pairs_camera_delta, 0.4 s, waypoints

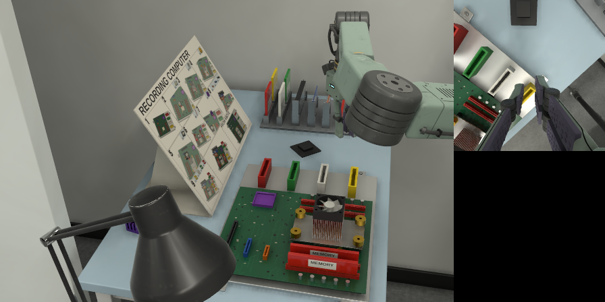R 275 -53 1311, 5 84 54, 89 -28 35, 17. Base. Camera 809, -5 -84 -54

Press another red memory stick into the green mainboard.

position x=+42 y=-59 z=+133 rotation rx=+1.8 ry=+18.5 rz=+11.6 grip=-1 | base forward=+0 left=+0 turn_left=+0.0
